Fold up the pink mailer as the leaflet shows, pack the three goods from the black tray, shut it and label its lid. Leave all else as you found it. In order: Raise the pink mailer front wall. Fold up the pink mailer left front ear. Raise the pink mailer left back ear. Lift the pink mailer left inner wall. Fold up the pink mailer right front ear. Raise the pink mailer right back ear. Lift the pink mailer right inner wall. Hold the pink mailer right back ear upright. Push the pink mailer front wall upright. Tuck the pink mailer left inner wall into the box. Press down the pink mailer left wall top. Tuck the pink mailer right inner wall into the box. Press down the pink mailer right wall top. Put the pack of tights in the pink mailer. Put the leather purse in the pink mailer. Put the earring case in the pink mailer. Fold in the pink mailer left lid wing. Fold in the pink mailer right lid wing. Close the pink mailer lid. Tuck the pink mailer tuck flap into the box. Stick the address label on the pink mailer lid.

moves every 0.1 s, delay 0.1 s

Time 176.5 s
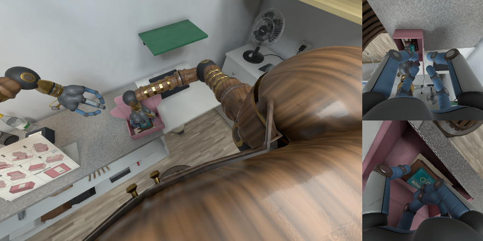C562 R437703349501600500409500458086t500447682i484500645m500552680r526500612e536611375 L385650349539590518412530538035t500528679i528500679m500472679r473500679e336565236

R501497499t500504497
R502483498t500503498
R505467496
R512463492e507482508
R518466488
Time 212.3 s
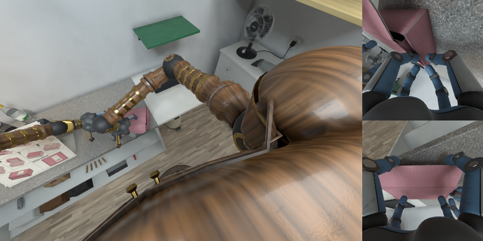C562 R412693336496593538421474556147t500416678i584497678m500582679r418500679e496598367 L377696354554564555455577455027t500524679i522498678m500476679r476500679e338574245

R498490519498501501500t500503501i497505501 Li511520504
R498492519497501500500i496506501e508493506 Li513520504
R499496513498501500500t500503501i494507501e505495504 Li514521504
R500498506i494507501
Ri494507501 Li515522505
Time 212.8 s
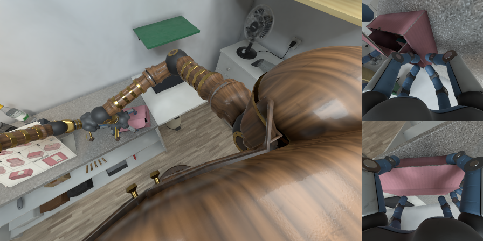C562 R411689343496594534421476556146t500417679i586497678m500582679r418500679e500595370 L377696354554564555455577455027t500524679i521498677m500476679r476500679e338574244

Rt500502500i493506501
Li516523505
Rt500500499i494505501 Li517523505
Rt500499500i494505501
Rt500498500 Li518524505
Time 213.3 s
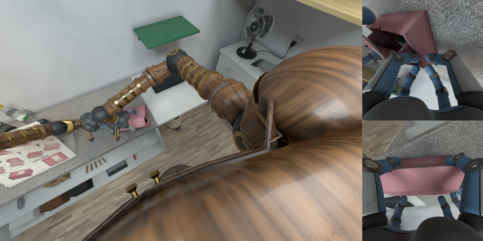C562 R411689343496594534420476556144t500419679i584500679m500582679r418500679e500595370 L377696354554564555455577455027t500524679i521498677m500476679r476500679e338574244

Ri494504500
Ri494504500 Li519524505
R501498498503499501500i494504500
R502495489509494502500 Li520525505
R503493485506494501500
